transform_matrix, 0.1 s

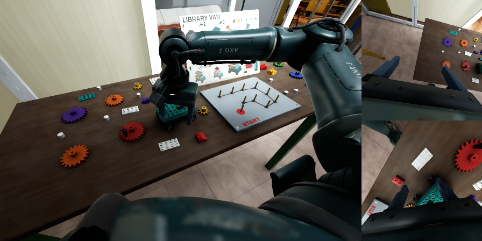R 401 -151 79, 0 0 -100, 60 80 0, 72. L 369 401 340, 56 1 -83, 0 -100 -1, 110. Base. Head -24 46. Camera 103 -33 399, 64 -28 -72, -41 -91 0
right matrix: -0.801 0.599 0.001 0.401 0.599 0.801 -0.002 -0.151 -0.002 -0.001 -1.000 0.079; gripper: 0.072
left matrix: 0.826 0.002 0.563 0.369 -0.004 -1.000 0.009 0.401 0.563 -0.010 -0.826 0.340; gripper: 0.110
base: 0.000 0.000 0.000
head: -0.420 0.800

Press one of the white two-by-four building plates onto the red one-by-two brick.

right matrix: -0.880 0.474 0.001 0.392 0.474 0.880 -0.001 -0.140 -0.002 -0.001 -1.000 0.079
left matrix: 0.826 0.002 0.563 0.369 -0.004 -1.000 0.009 0.401 0.563 -0.009 -0.826 0.340
